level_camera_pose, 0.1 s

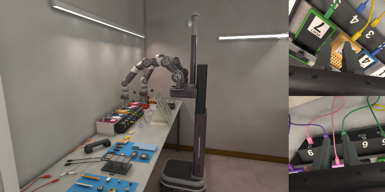R -6 440 1827, 0 100 0, -29 0 -96, 24. L -179 442 1685, 0 100 1, 20 1 -98, 25. Base. Camera 1408, 0 20 98, 100 1 0
R498610707500600500471500404024 L455611671500600501520501402025 B500500500

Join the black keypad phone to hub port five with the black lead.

R499610707500600500471500404024 L456611671500600501520501402025 B500534501
